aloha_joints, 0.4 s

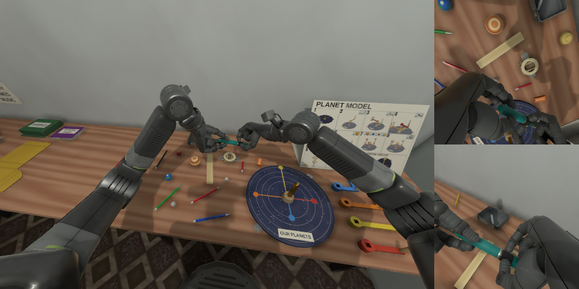R joints 71 35 -59 101 70 -57 51, 532 -4 168, -17 57 -80, 94 33 3, 4, tips 17 33 107, 18 59 109, 7 45 63, -10 43 56, -21 42 51. L joints 61 22 -32 108 63 -109 162, 512 50 203, 30 -84 -44, 2 -46 89, 7, tips 13 -36 124, 24 -58 125, 6 -58 126, -10 -43 56, -22 -42 51. Torso joints 215. Head 9 38. Camera 139 12 554, 70 12 -70, 15 -99 -2
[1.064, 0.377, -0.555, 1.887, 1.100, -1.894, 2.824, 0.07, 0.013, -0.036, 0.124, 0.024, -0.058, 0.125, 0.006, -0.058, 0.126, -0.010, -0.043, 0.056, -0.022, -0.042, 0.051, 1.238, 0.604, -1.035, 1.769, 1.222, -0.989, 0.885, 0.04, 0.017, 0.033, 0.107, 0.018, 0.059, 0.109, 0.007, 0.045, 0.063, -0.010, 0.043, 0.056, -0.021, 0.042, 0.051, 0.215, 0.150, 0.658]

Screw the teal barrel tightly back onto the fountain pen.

[1.076, 0.297, -0.471, 1.747, 1.216, -2.001, 3.020, 0.00, 0.018, -0.045, 0.121, 0.022, -0.050, 0.123, 0.006, -0.053, 0.123, -0.010, -0.043, 0.056, -0.021, -0.041, 0.051, 1.239, 0.605, -1.035, 1.770, 1.220, -0.990, 0.888, 0.00, 0.020, 0.057, 0.091, 0.024, 0.036, 0.092, 0.007, 0.045, 0.063, -0.010, 0.043, 0.056, -0.021, 0.042, 0.051, 0.215, 0.150, 0.658]
